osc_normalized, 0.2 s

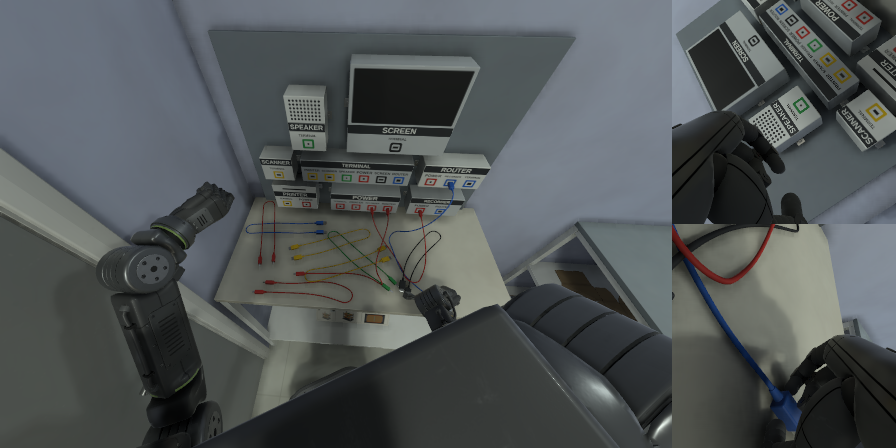R 216 -440 850, -30 -17 -94, 48 -88 1, 13, tips 14 22 90, 14 58 91, 5 37 62, -8 34 55, -18 33 50. L 542 97 1255, 98 6 -17, -6 100 0, 10, tips 14 -23 90, 14 -56 91, 6 -36 62, -8 -33 55, -18 -33 50. Base. Head -22 52. Camera 121 -28 1594, 57 -23 -79, -37 -93 0

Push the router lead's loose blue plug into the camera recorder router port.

[0.000, 0.000, 0.000, 0.000, 0.000, 0.000, 0.85, 0.003, 0.016, 0.000, 0.005, -0.015, 0.000, 0.000, 0.000, 0.000, 0.000, 0.000, 0.000, 0.000, 0.000, 0.000, 0.000, 0.000, 0.000, 0.000, 0.000, 0.000, 0.74, 0.000, 0.000, 0.000, 0.000, 0.000, 0.000, 0.000, 0.000, 0.000, 0.000, 0.000, 0.000, 0.000, 0.000, 0.000, 0.000, 0.000, 0.000, 0.000, 0.000]
